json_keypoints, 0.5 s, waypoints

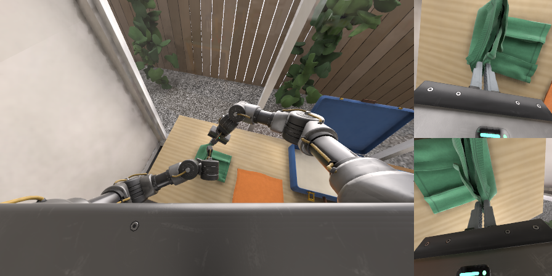R 526 -33 132, 2 35 -94, 35 88 33, 6. L 390 20 128, 43 15 -89, -28 -92 -29, 6. Base. Head 0 58. Camera 119 0 839, 53 0 -85, 0 -100 0
{"right": {"points": [522.9, -74.3, 244.0, 521.2, -43.9, 127.2, 530.3, -21.3, 135.9]}, "left": {"points": [338.5, 2.2, 235.0, 386.6, 8.1, 124.5, 393.9, 31.9, 132.0]}, "base": [0.0, 0.0, 0.000], "head": [-0.001, 1.013]}

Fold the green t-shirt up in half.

{"right": {"points": [509.4, -114.2, 212.3, 510.7, -74.3, 98.4, 519.4, -52.8, 108.9]}, "left": {"points": [328.2, -35.0, 207.5, 377.1, -18.0, 98.8, 382.4, 0.0, 105.8]}, "base": [-0.1, 0.0, -0.001], "head": [-0.012, 1.005]}
